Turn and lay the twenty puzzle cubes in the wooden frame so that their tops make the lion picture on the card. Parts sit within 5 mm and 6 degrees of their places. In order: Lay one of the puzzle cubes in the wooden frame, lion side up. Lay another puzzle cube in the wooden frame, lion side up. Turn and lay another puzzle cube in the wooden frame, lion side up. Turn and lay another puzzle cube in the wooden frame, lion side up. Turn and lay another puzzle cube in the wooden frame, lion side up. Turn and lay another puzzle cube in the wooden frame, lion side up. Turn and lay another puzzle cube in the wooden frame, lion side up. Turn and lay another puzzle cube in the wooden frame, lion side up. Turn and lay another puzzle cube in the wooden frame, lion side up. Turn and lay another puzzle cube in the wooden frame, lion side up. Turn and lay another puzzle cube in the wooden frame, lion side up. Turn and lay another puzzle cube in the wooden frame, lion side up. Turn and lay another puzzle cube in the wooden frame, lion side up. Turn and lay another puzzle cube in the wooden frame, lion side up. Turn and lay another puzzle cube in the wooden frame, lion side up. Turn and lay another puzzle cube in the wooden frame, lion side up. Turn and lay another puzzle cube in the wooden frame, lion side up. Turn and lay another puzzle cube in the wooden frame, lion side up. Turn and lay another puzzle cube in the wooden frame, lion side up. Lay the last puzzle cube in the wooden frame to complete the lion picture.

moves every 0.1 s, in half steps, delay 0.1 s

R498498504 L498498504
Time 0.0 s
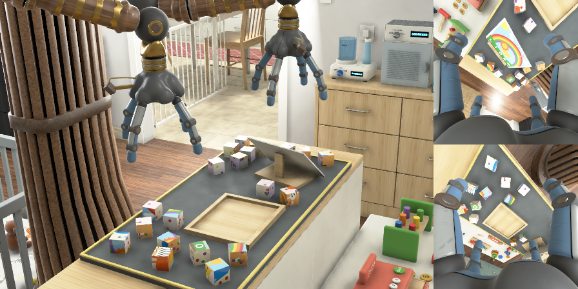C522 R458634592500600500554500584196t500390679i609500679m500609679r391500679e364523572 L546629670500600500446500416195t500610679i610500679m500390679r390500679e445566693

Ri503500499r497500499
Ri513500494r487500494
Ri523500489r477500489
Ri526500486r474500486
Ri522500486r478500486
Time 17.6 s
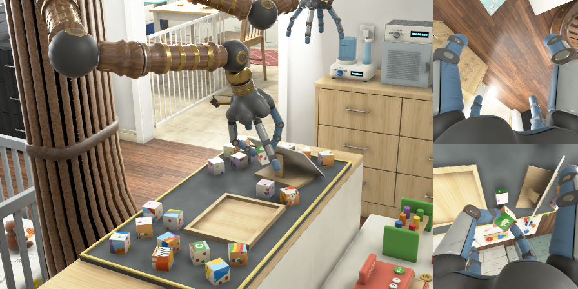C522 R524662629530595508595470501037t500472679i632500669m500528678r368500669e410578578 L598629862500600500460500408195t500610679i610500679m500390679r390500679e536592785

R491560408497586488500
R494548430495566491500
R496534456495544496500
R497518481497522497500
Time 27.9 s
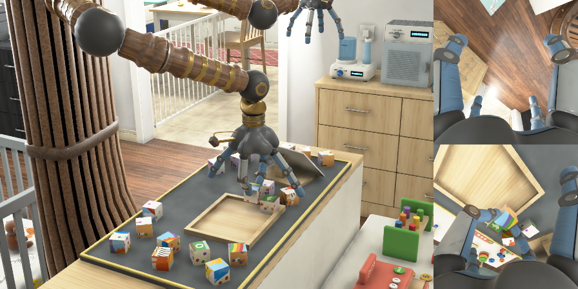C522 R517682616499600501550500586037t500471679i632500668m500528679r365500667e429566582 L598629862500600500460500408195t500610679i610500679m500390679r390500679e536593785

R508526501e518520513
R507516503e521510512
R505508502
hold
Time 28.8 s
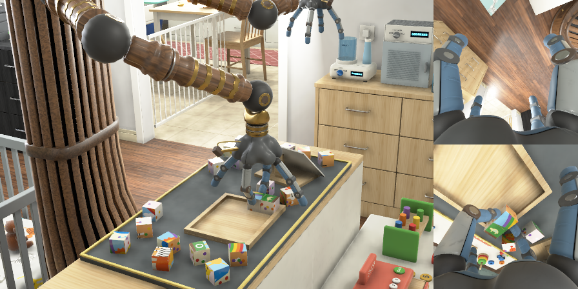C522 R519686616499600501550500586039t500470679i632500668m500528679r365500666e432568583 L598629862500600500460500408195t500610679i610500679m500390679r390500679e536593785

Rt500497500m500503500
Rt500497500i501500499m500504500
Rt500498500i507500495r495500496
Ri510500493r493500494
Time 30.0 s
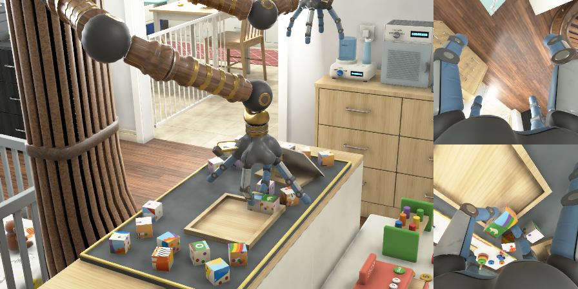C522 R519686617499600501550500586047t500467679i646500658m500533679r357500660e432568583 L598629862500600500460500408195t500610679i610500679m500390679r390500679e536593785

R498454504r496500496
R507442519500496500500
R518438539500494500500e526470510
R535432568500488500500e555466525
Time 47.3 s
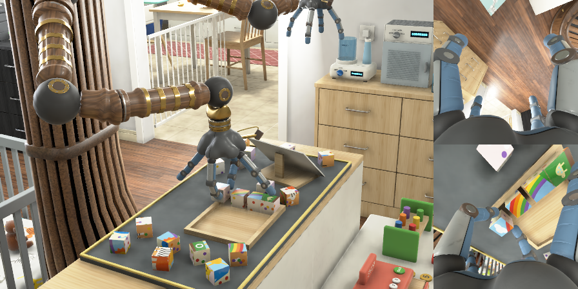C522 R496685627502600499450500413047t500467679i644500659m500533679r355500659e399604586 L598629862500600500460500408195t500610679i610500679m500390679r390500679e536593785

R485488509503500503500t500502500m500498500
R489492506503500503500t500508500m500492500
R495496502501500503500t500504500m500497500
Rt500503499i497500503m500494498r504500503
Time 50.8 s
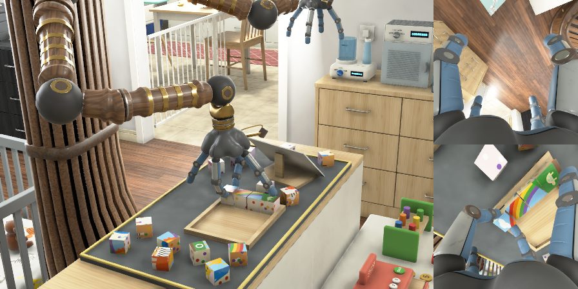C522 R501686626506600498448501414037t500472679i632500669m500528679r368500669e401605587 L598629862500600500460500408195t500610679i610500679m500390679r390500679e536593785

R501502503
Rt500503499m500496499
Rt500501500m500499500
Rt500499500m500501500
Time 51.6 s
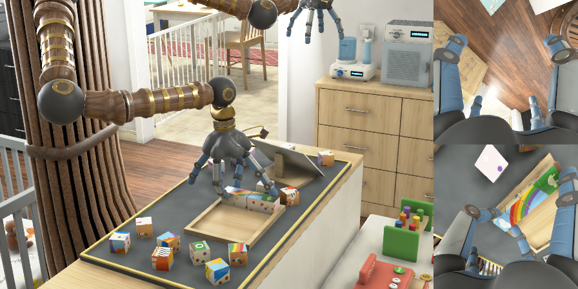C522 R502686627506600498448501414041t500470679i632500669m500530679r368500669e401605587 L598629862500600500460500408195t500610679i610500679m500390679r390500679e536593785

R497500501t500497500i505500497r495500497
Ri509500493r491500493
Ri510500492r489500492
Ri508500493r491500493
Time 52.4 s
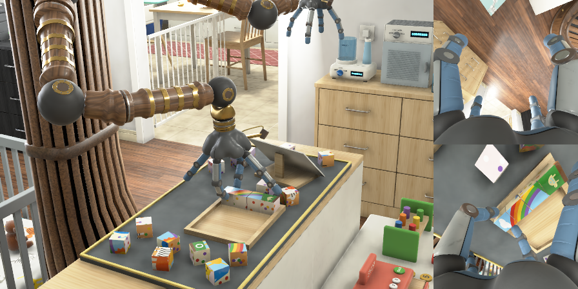C522 R502686627506600498448501414047t500467679i646500658m500533679r355500659e401606587 L598629862500600500460500408195t500610679i610500679m500390679r390500679e536593785

R498494499r499500499
R498474499
R498454504500498500500i501500499e511478490
R502442521500488500500e523470488
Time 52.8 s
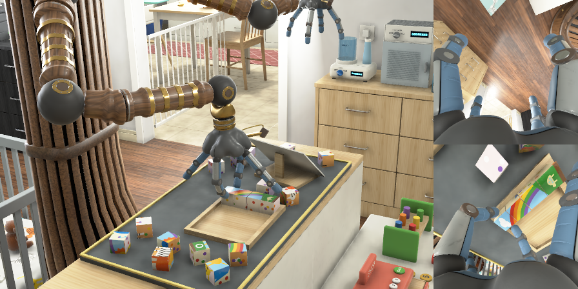C522 R502683627507600498449502414047t500467679i645500659m500533679r354500658e401603586 L598629862500600500460500408195t500610679i610500679m500390679r390500679e536593785

R507438543500474500500e539466491
R515434575499452502500i502500498e565460496
R519428605500434504500e591450502
R523426620500426504500e609448512
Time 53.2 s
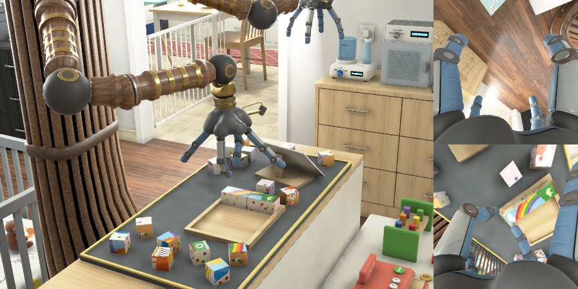C522 R504669639506600499474501403047t500467679i644500659m500533679r354500658e414594585 L597629862500600500460500408195t500610679i610500679m500390679r390500679e536593785

R524426623500424504500e615450523
R523438624500424504500e618454535
R525456625501424503500e617462548
R523494624499424502500e611480561
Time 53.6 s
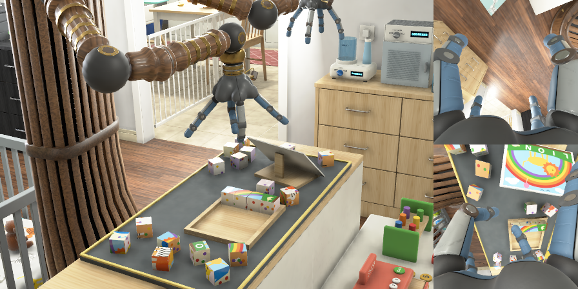C522 R510654666503600501532500405047t500467679i644500659m500533679r354500658e439584591 L598629862500600500460500408195t500610679i610500679m500390679r390500679e536593785

R524528623499424502500e603498573
R522558622499424502500e595514582
R520578612499430502500e582522585
R514586585500448500500e558530572
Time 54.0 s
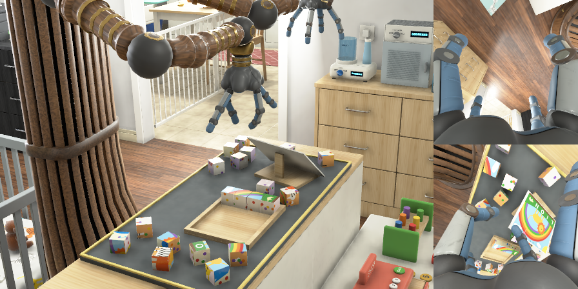C522 R516662694500600500579500439047t500467679i644500659m500533679r354500658e461585609 L598629862500600500460500408195t500610679i610500679m500390679r390500679e536593785

R508582554501466498500e532534552
R503566523501484498500
R497546503
R497522497
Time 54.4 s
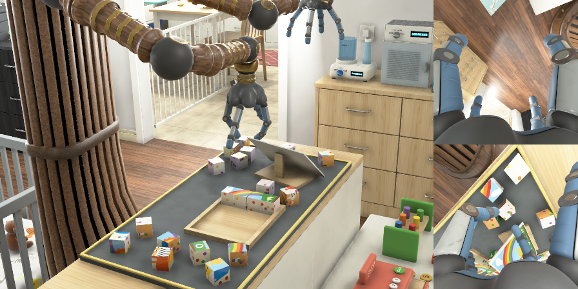C522 R518679704499600499591500458047t500467679i644500659m500533679r354500658e465591617 L598629862500600500460500408195t500610679i610500679m500390679r390500679e536593785

R496506498
R498500499501500498500
hold
hold
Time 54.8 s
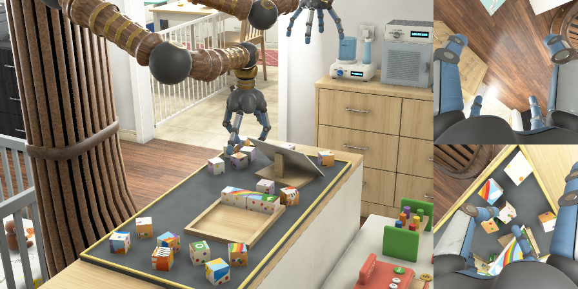C522 R518681704500600500591500458047t500467679i644500659m500533679r354500658e464592616 L598629862500600500460500408195t500610679i610500679m500390679r390500679e536593785

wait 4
R496498498
hold
hold
hold
R494494519500498500500
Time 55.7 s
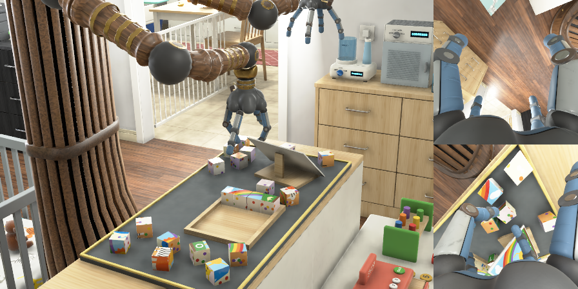C522 R518681704500600500591500458047t500467679i644500659m500533679r354500658e464592616 L598629862500600500460500408195t500610679i610500679m500390679r390500679e536593785

R492490547500496500500
R488494585500494500500e540504557
R486500608501492498500e549508577
R489504594501492498500e539510568
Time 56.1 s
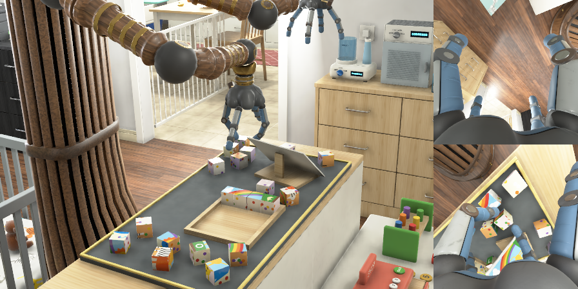C522 R516680717500600500592500461047t500467679i644500659m500533679r354500658e472593628 L598629862500600500460500408195t500610679i610500679m500390679r390500679e536593785

R491504559500494500500e523508546
R495502526
R496500505
R497498497503500499500
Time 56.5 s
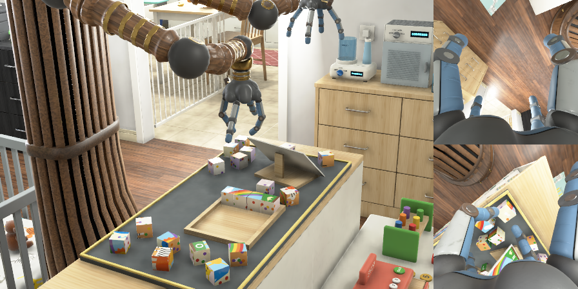C522 R515681729500600499593500464047t500467679i644500659m500533679r354500658e475594634 L598629862500600500460500408195t500610679i610500679m500390679r390500679e536593785

hold
hold
hold
hold
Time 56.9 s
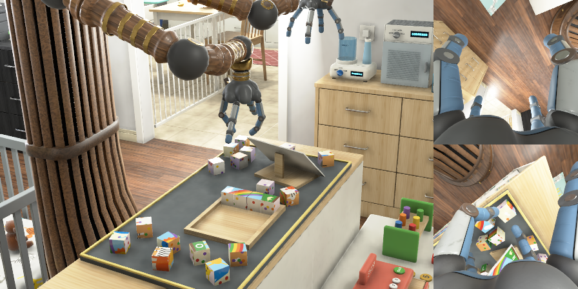C522 R515681729500600500593500464047t500467679i644500659m500533679r354500658e475594634 L598629862500600500460500408195t500610679i610500679m500390679r390500679e536593785

hold
hold
R514478489500508500500
R535456476500516500500
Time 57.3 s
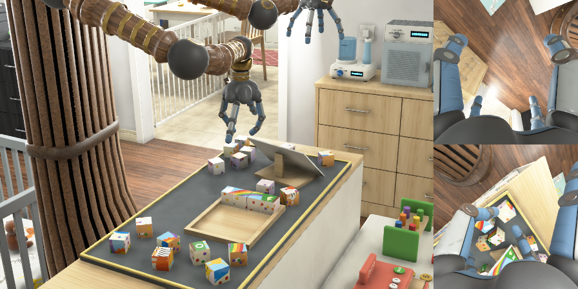C522 R515680729500600500593500464047t500467679i644500659m500533679r354500658e475594634 L598629862500600500460500408195t500610679i610500679m500390679r390500679e536593785

R565446459500528500500e507472490
R588452445500538500500e509470491
R601470436500544500500e507480499
R605488433500546500500e507492508
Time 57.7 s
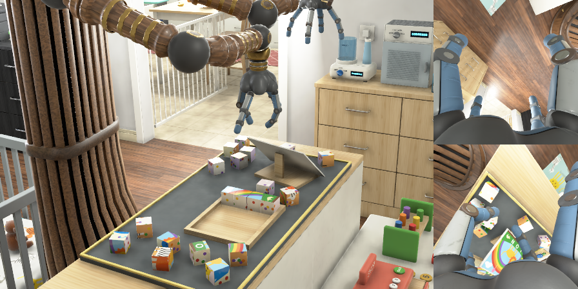C522 R535670717500600500579501439047t500467679i644500659m500533679r354500658e476588631 L598629862500600500460500408195t500610679i610500679m500390679r390500679e536593785

R605496433498546499500e511496518
R605500433499546497500e517494525
R604510435499546497500e519496535
R604520435499544497500e523496546
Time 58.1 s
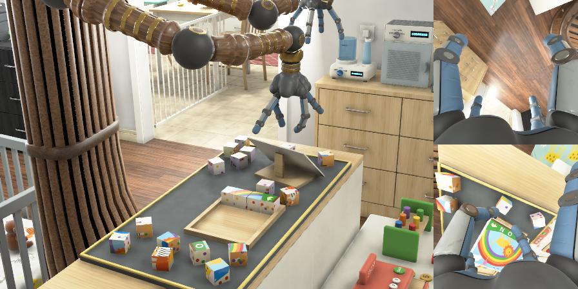C522 R558670702498600500553501415047t500467679i644500659m500533679r354500658e479587636 L598629862500600500460500408195t500610679i610500679m500390679r390500679e536593785

R594530442500540496500e526502555
R588538445498538495500e525504566
R571538455498532495500e528504570
R551530466497522497500
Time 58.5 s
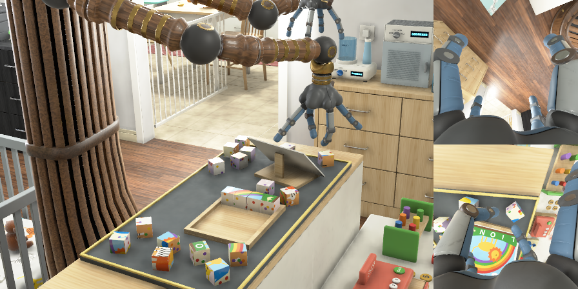C522 R578678690498600501526501404047t500467679i644500659m500533679r354500658e484587648 L598629862500600500460500408195t500610679i610500679m500390679r390500679e536593785

R529516480500512496500
hold
R499500497
R496498500499500497500
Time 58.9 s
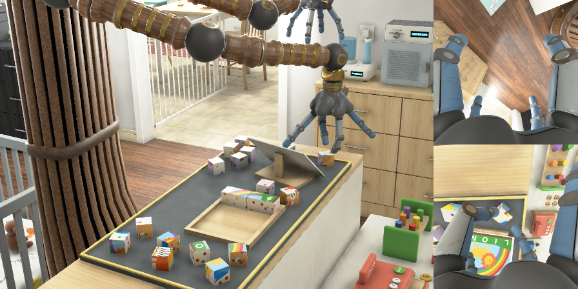C522 R582681688499600501521501402047t500467679i644500659m500533679r354500658e486587652 L598629862500600500460500408195t500610679i610500679m500390679r390500679e536593784

hold
hold
hold
R496498498
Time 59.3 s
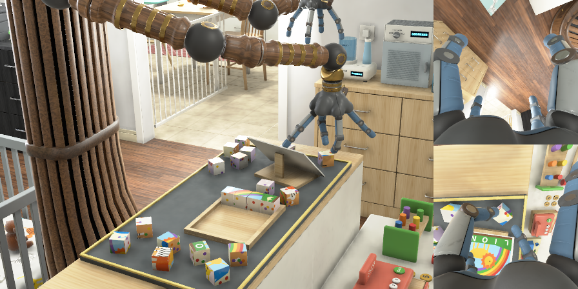C522 R582681688500600500521500402047t500467679i644500659m500533679r354500658e485587652 L598629862500600500460500408195t500610679i610500679m500390679r390500679e536593785

hold
hold
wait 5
R479476488500490500500
R461452476500478500500
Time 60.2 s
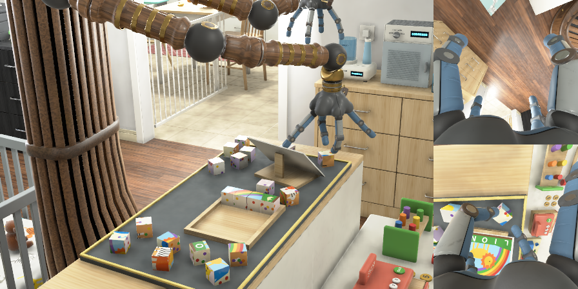C522 R581679687500600500524500403047t500467679i644500659m500533679r354500658e485587649 L598629862500600500460500408195t500610679i610500679m500390679r390500679e536593785

R442434459500466500500
R427428447500458500500e462474400
R415420440499450502500
R405412433500442504500
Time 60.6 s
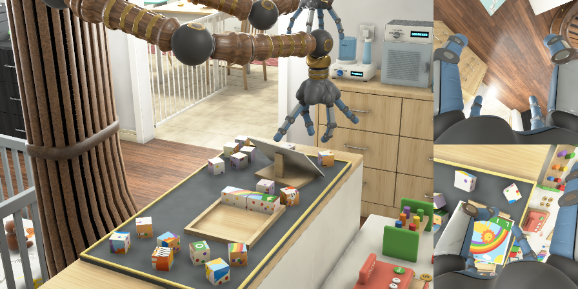C522 R569666679501600500548499412047t500467679i644500659m500533679r354500658e478584631 L598629862500600500460500408195t500610679i610500679m500390679r390500679e536593785

R398408430500438504500e435460396
R395406426500438504500e431452401
R395416426500436504500e425454409
R395432426500436504500e423464422
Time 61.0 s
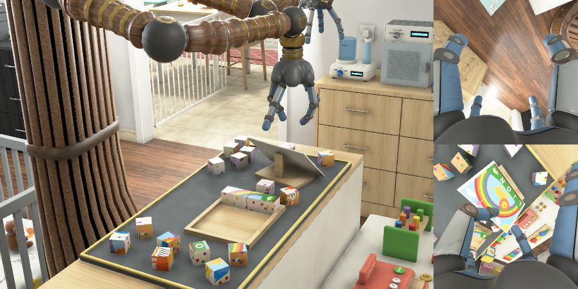C522 R544645662502600499586498448047t500467679i644500659m500533679r354500658e457572601 L598629862500600500460500408195t500610679i610500679m500390679r390500679e536593785

R395456426500438504500e416472427
R397482427500438504500e410482433
R397496427500436504500
R397498427500436504500
